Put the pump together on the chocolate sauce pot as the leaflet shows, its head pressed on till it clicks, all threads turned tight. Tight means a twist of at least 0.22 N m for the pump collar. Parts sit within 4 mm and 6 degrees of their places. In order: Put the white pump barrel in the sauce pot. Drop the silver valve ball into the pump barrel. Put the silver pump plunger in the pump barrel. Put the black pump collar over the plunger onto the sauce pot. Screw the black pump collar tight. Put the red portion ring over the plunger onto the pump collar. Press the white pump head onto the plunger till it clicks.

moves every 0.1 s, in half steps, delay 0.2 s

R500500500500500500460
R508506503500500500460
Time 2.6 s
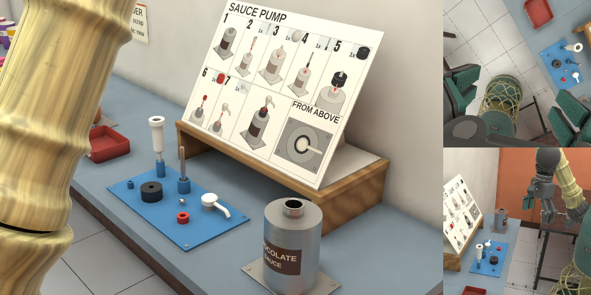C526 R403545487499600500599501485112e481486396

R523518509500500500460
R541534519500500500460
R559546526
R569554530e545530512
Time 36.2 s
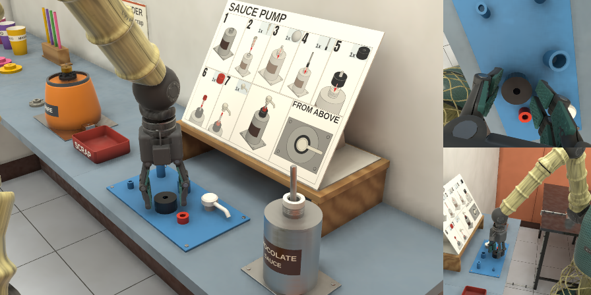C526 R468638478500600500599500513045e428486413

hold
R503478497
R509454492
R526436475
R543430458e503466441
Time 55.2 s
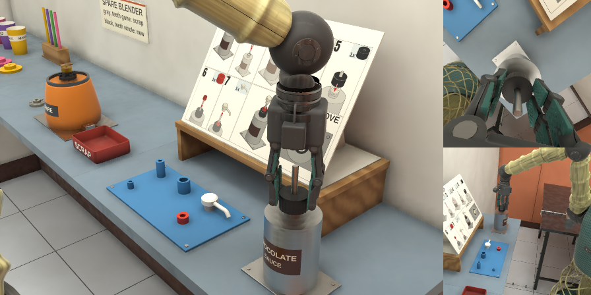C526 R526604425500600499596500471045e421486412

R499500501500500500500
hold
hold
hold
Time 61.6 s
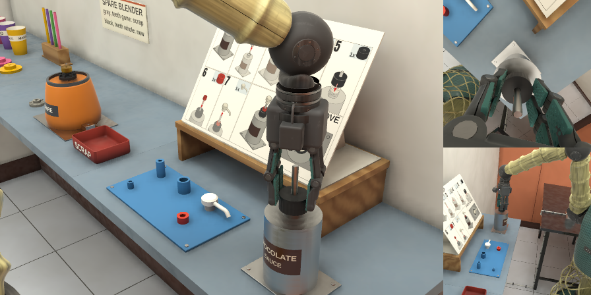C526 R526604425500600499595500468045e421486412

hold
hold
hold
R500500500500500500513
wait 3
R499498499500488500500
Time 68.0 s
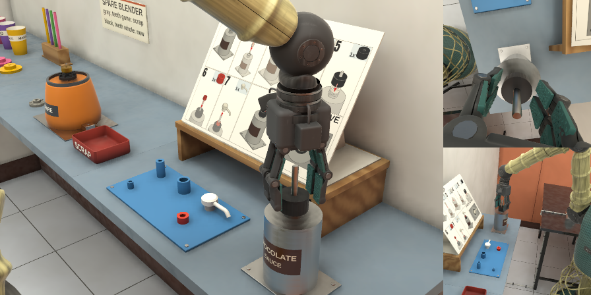C526 R526604426500600499589500545058e433475394

R500498500500398500500e566472416
R500500500500398500500
R500500500500396500500e570484417
R499500499500398500500e563490424
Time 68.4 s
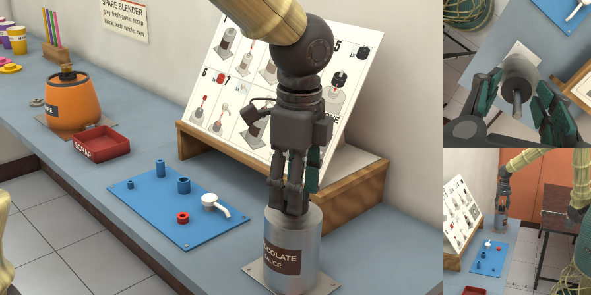C526 R526604426500600500531500595058e447469376

R500498500501402499500e538496454
R499498501501428499500e513498485
R496500501499468499500
R497500500
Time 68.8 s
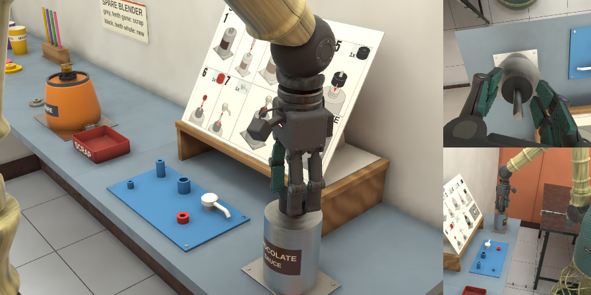C526 R526604425500600500457500590058e456468365

R500500500500500500484
hold
R500498500
hold
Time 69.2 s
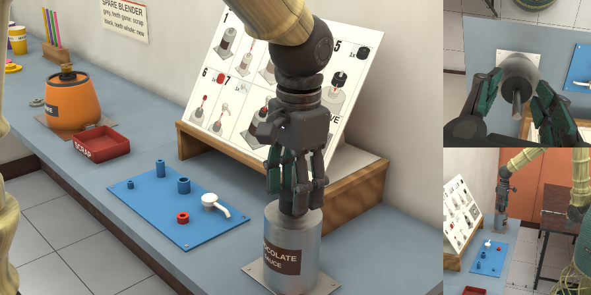C526 R526604426500600500450500587050e456468365

hold
R499498501501528501500
R499498501501572501500e449506556
R499498501500598500500
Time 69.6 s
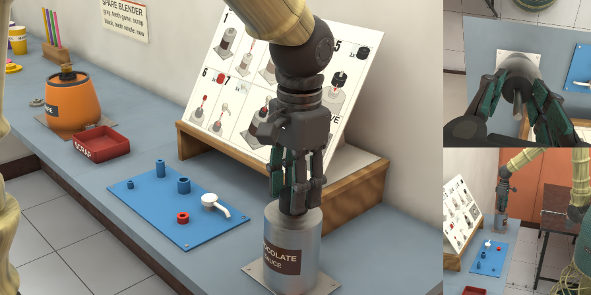C526 R526604425500600500453500588045e455468367

R499498501500604500500e427518586
R499498501500606500500
R499498501500606500500e430532592
R499498501500604500500
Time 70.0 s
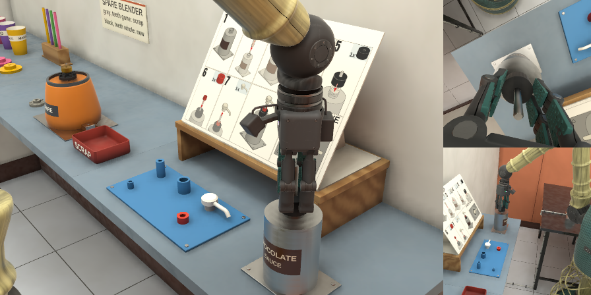C526 R526604425499600500523500597045e440471385

R497498503500604500500e437544590
R499498504500604500500
R499498504500604500500e447554586
R499498504500600500500
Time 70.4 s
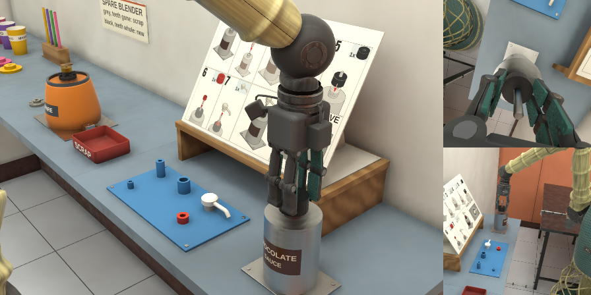C526 R526605425499600500586500551045e427480404

R499498504500596500500e473532544
R500498503500578500500e493508513
R500498503500540500500
R500498503500512500500
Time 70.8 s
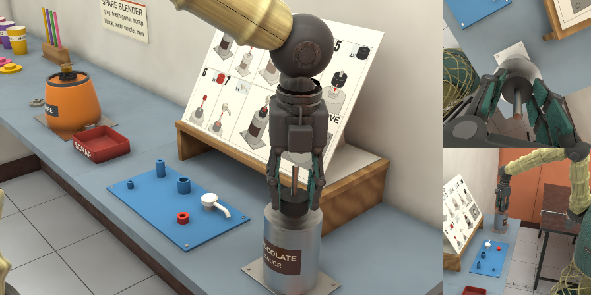C526 R526605425500600500598500480045e421487414

hold
hold
R500500500500500500500
hold
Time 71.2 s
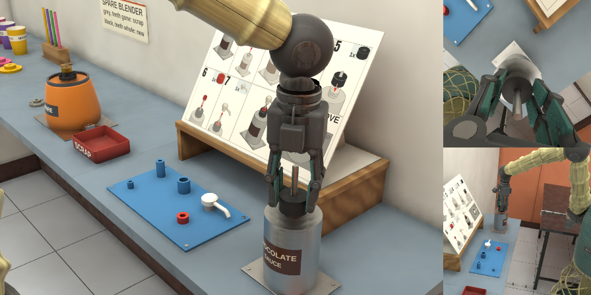C526 R526605425500600499595500469044e421488415

hold
hold
R500500500500500500500
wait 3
R500500500500500500514
hold
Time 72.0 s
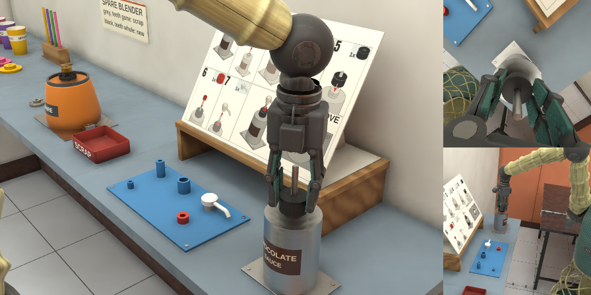C526 R526605425500600499595500468044e421488415

hold
hold
R499498499500494500500
R499498501501458499500
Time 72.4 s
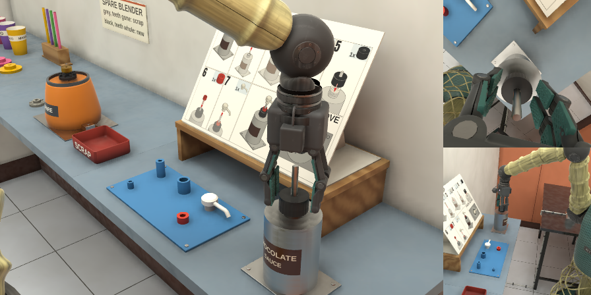C526 R526605425500600499595500468059e421488415

R500498503501416499500e534454435
R500498500500398500500
R500498500500396500500e551452418
R500498500500398500500
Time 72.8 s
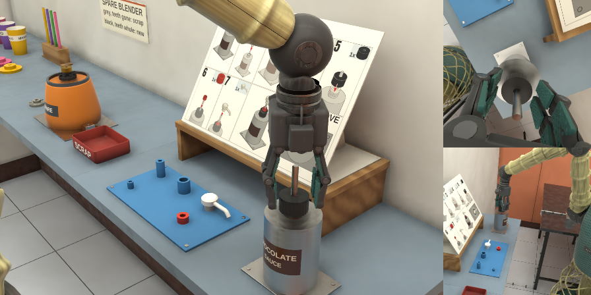C526 R526605425500600500598500520059e428480403

R499498499500396500500e558462414
R499500499500396500500
R500500500501398499500e566472416
R500500500501398499500
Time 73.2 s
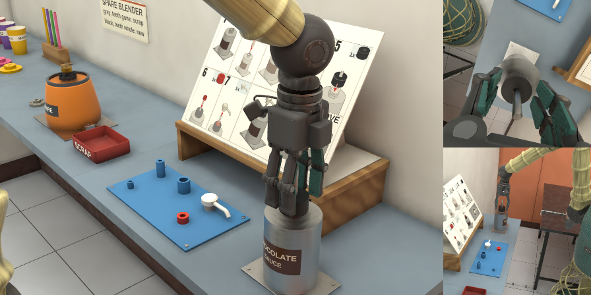C526 R526605425499600500554501584059e441471384

R499500499499398499500e570484417
R500500500499398499500e560492430
R499498501500402500500e534498461
R499498501500436500500e510500487
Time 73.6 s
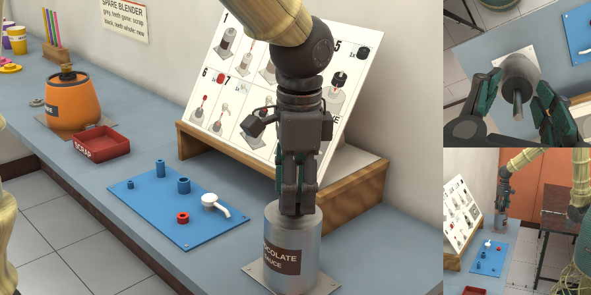C526 R526605425500600500478500597059e455468367

R499498501500476500500
hold
R499500499500502500483
hold
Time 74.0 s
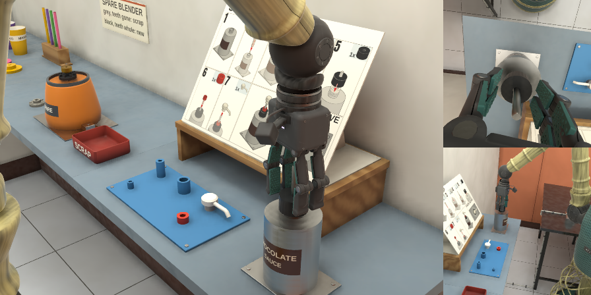C526 R526604426500600500450500587059e457468365

R499500501500500500500
hold
R500500500500504500500
R500500500501536501500e473502530
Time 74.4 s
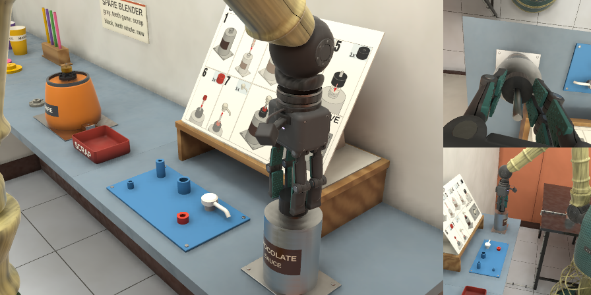C526 R526604425500600500451500587045e456468365

R499500501501578501500
R499500501500600500500e432512582
R499500501500604500500e427518589
R499500501500604500500
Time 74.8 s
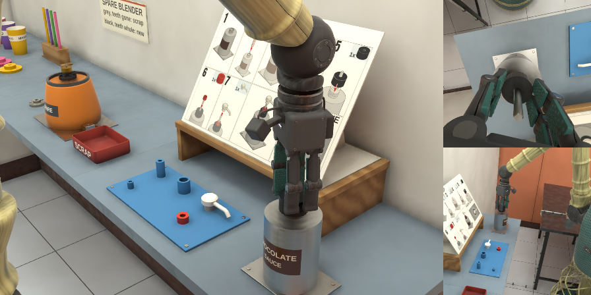C526 R526605425499600500497500600045e447469376

R499498501500604500500e430532592
R499498501500606500500
R499498501499606499500e437546590
R500498503500604500500e440552590
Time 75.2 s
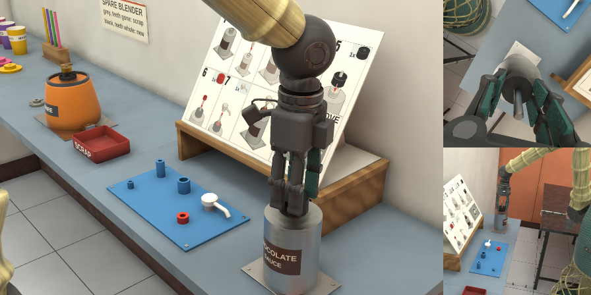C526 R526605425499600501570500571045e433475395

R499498504500602500500
R499498504499598501500
R499498504499594501500e479528541
R500498503500572500500e494508511
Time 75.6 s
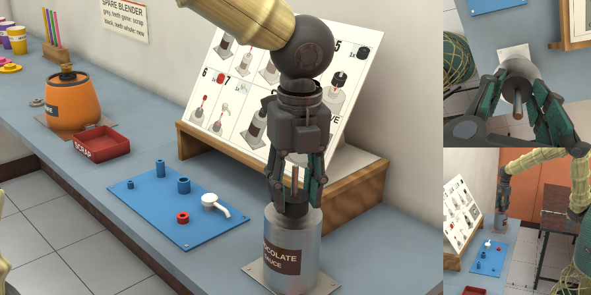C526 R526605425500600500600500502045e422486412

R500498503500534500500
hold
hold
R499500501500500500500
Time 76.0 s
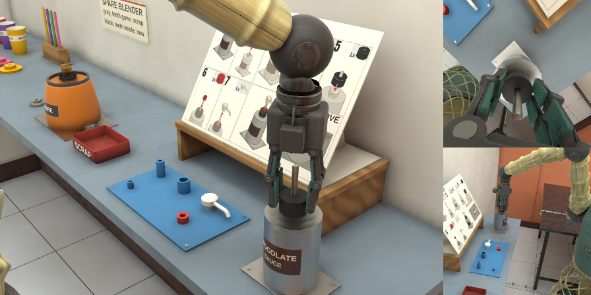C526 R526605425500600500595500469045e421487414

hold
hold
hold
R500500500500500500500
hold
hold
hold
R500500500500500500500
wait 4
R500500500500500500513
hold
hold
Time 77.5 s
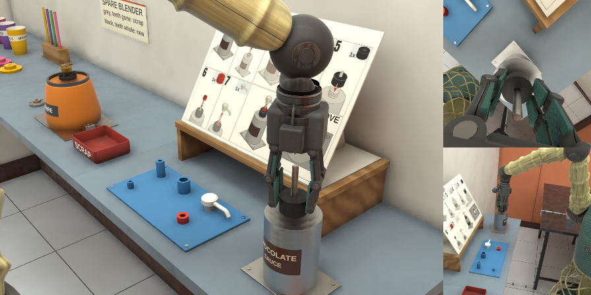C526 R526605425500600499595500468045e421488414

hold
R499498501500478500500
R499498501501438499500e526466452
R500498500501408499500
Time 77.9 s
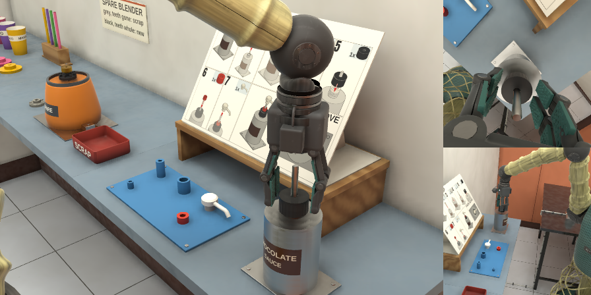C526 R526605425500600499595500470058e422486413

R500498500500398500500e549450421
R499498501500396500500
R499500501500396500500e556460417
R499500499500398500500
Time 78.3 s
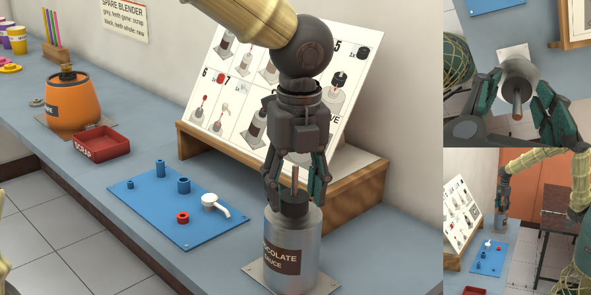C526 R526605425500600500593500538058e432476396

R500500500499398499500e563470415
R500498500501396499500e567474414
R500498500501396499500
R499500499500398500500e573488417
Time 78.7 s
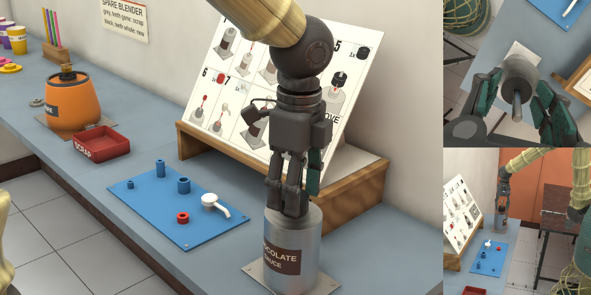C526 R526605426500600499538501593058e446469378

R500500500500400500500e553496442
R500500500500414500500e523498475
R497498500500452500500
hold
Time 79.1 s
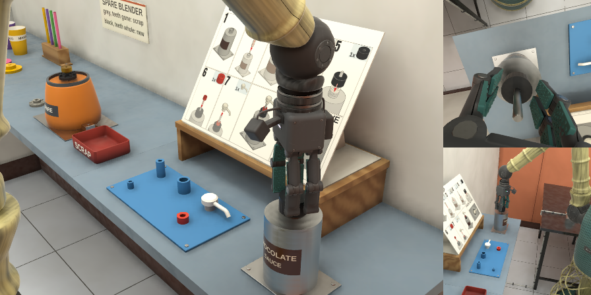C526 R526605425500600500463500593058e457468365

R500500500
R500500500500500500484
R499500501
hold
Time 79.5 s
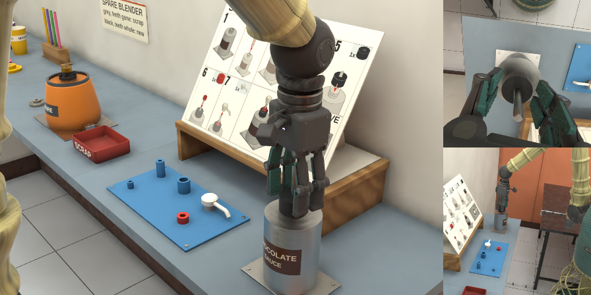C526 R526605425499600500451500587058e457468364

hold
R499500501500512500500
R499500501500544500500e463502539
R499500501500572500500
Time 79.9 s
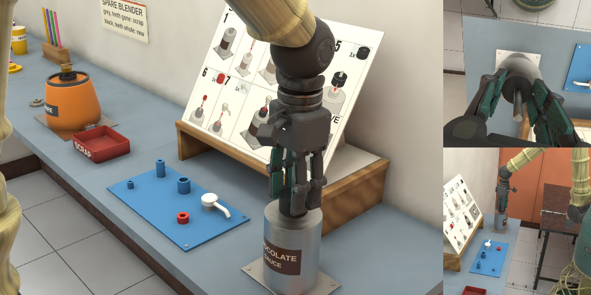C526 R526605425500600500451500587045e457468365

R499500501500584500500e439510572
R499500501500586500500
R499500501500584500500e440520573
R499498501500584500500
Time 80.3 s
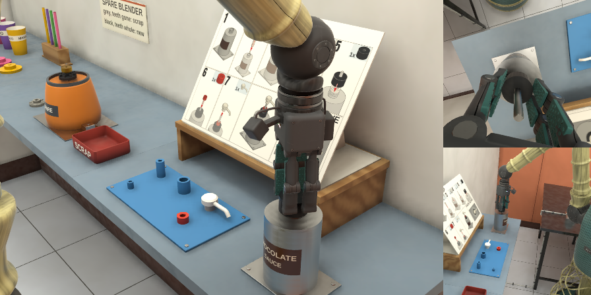C526 R526605425499600500503500600045e445470379

R497498503500584500500e443528573
R497498503500580500500
R499498504500562500500
R499498504500548500500e472522542
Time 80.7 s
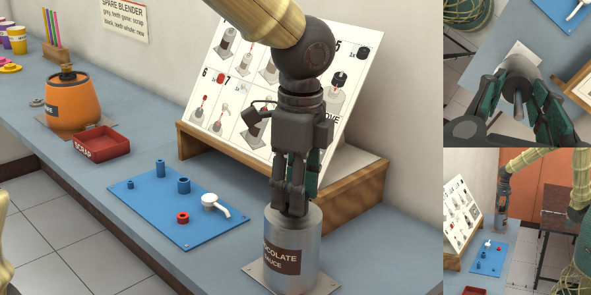C526 R526605425499600500562500579045e433475394

R500498503500542500500
R499498504500540500500
R499498504500540500500e477520534
R499498504500540500500
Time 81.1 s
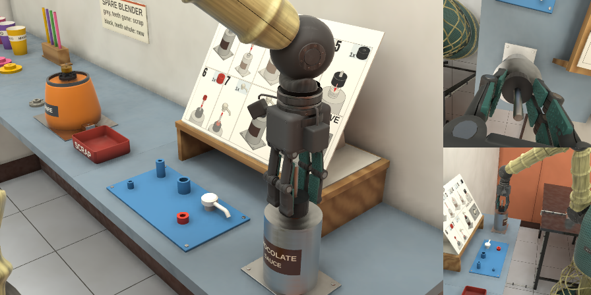C526 R526605425500600500586500550045e428479402

R500498503500540500500
R500498503500538500500e481520530
R500498503501530499500
R499500501500494500500
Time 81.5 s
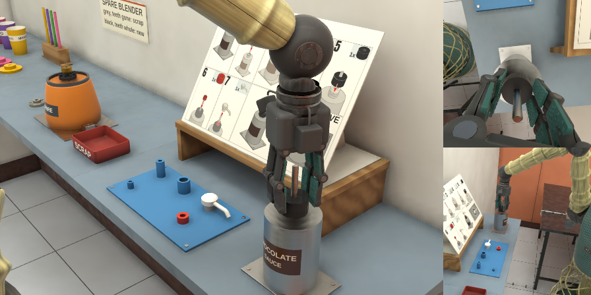C526 R526605425500600500597501523045e424484409

hold
hold
hold
hold
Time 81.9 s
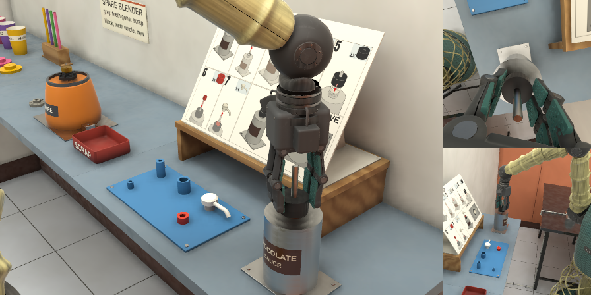C526 R526605425500600500598500521045e424483409

R500500500500500500500
hold
hold
hold
R500500500500500500514
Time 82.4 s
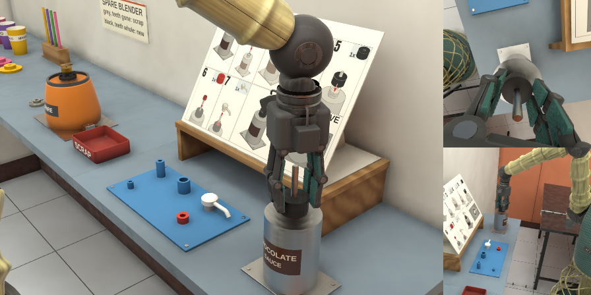C526 R526605425500600499598500521045e424483409

hold
hold
hold
R499498499
R497482500500498500500
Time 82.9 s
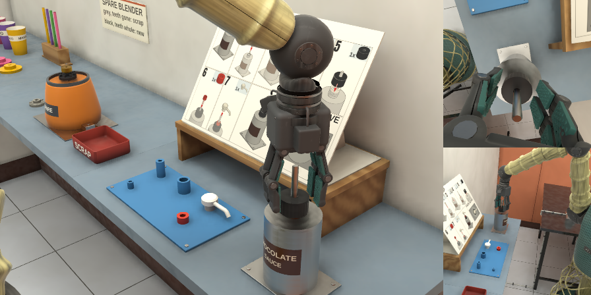C526 R526605425500600499598500521059e424483409

R499460501
R499434499503498500500e473488476
R499414499503496500500
R493404504500496500500e469476452
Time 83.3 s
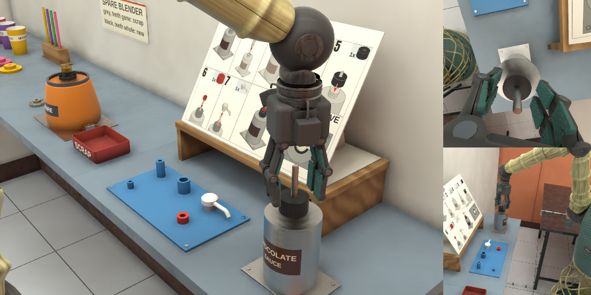C526 R526599425500600500598500522059e421482405

R482410513499496501484e475472440
R462458529499496501500e483474443
R445516546500496500500e489482458
R435550556500494500500e494490475
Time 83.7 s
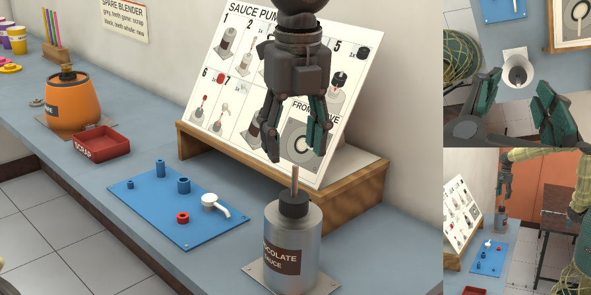C526 R523580428500600500597500525055e415476393

R433560558e499494487
R433560555500496500500e504496493
R435562553
R435562553501496501500e496508516
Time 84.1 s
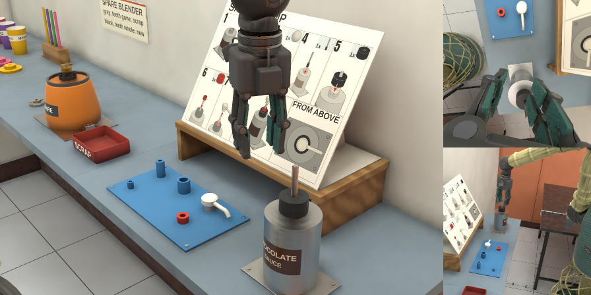C526 R509591440500600499596500528043e414475390

R432562556501496501500e508502509
R435560553501496501500
R436560552e503510523
R436564555500496500500e515508521
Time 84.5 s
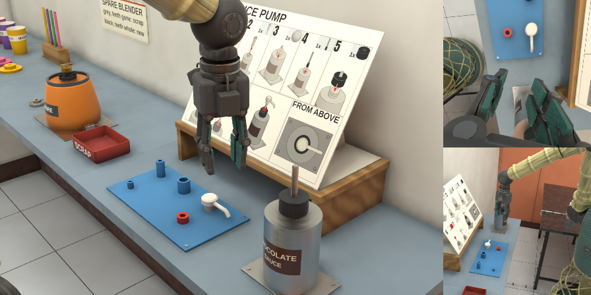C526 R494604452500600499595500531043e413477394

R438564553503494500500e513512530
R450570541e507520541
R463574528501498501500
R480562517
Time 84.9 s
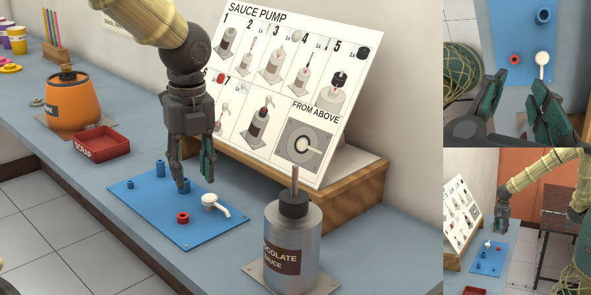C526 R481618463500600500594500534043e414481402

R494542506500498500500
R499520499
hold
R500500500
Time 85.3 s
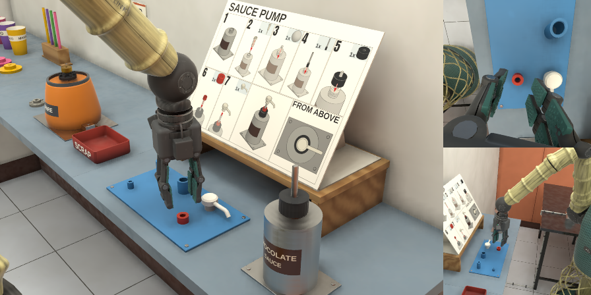C526 R477630466500600499593500535043e417484408

R500500500
hold
R501512501
R501526501
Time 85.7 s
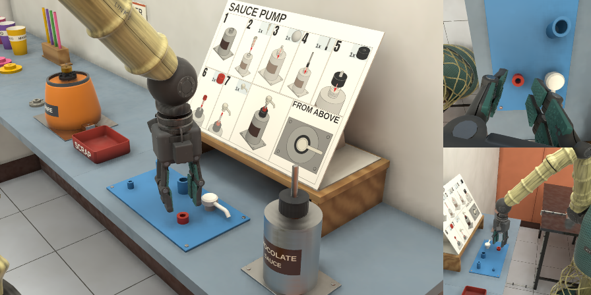C526 R477631466500600500593500536043e418484408

R503534503501502501500
R501534501
R501530499e511512520
R500522500e504512516
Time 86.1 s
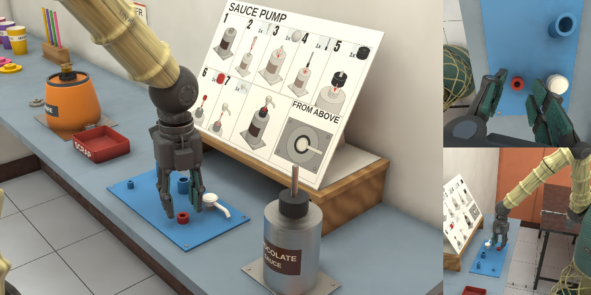C526 R477636466499600500594501535043e422486412

R499512501e503506509
R500504500e503502503
hold
hold
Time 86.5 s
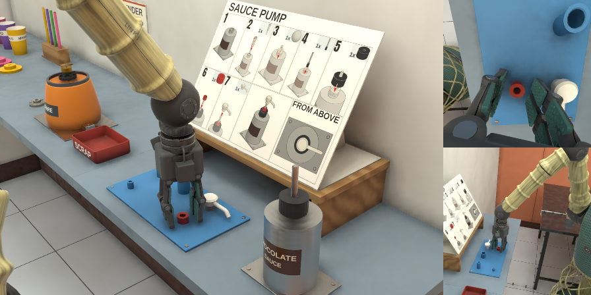C526 R477641466499600500594501535043e423487414

R500500500500500500476
hold
hold
hold
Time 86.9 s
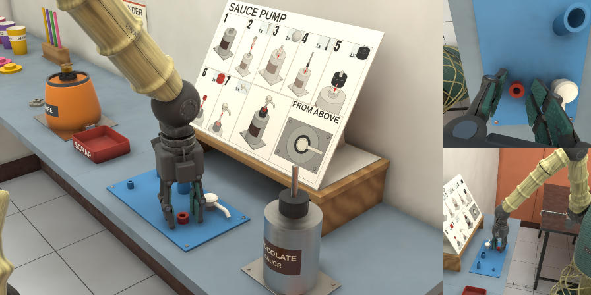C526 R477641466499600500594501535029e423487414

hold
hold
R499478499
R500456497
R506432492
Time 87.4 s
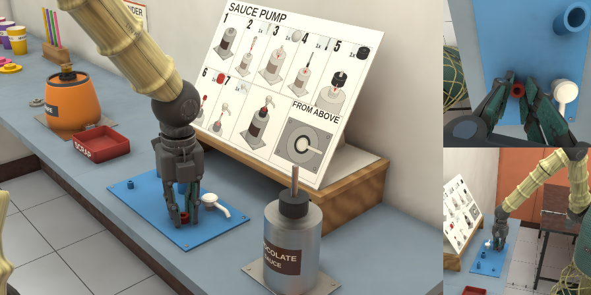C526 R477640466499600500594501535021e423487413

R514418486
R527412476e476470445
R537414469e482472448
R544420462
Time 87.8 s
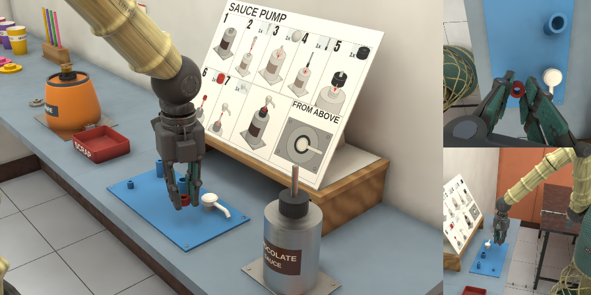C526 R480625464499600501594500535021e418480402

R550426456
R557434452
R560438449e513480456
R563442447e514482460
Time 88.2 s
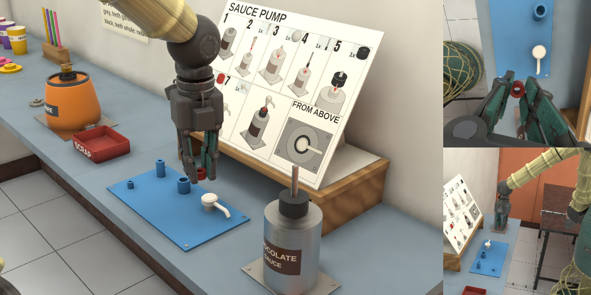C526 R490607455499600501594500535021e419474390

R564446445e520484461
R565448444e523484461
R565450444e523486463
R561454448
